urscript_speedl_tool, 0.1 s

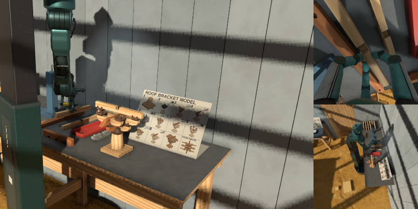R -510 612 1801, 0 100 0, -3 0 -100, 18, tips 0 -13 150, 22 12 153, -12 7 150. Base. Camera 696, 2 29 96, 100 -7 0

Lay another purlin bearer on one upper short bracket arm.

speedl(in_tool([0.000, -0.002, -0.049, 0.00, 0.00, 0.00]), a=5)
rq_move(250)
set_thumb([0.000, 0.000, 0.000])
set_index([0.000, 0.000, 0.000])
set_middle([0.000, 0.000, 0.000])
set_base([0.000, 0.000, 0.00])
